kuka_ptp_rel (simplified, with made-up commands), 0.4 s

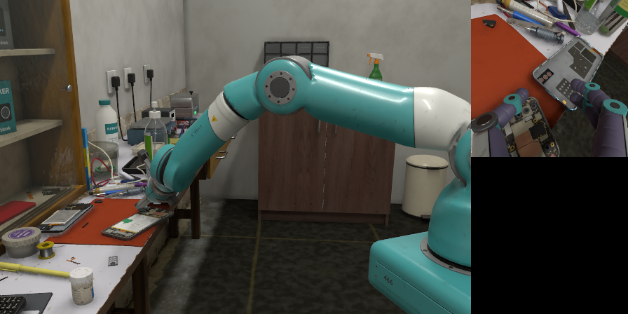R joints 43 68 66 99 -43 17, 431 -531 27, 2 -84 -54, -90 -26 36, 48, tips 0 -32 122, 10 31 123, -10 31 123. Torso joints 435. Camera 592 433 369, -34 -91 -25, -94 35 -1

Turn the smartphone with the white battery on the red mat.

PTP_REL {A1 -2.25, A2 -1.57, A3 3.67, A4 5.57, A5 -6.60, A6 4.78}
GRIP(47.8)
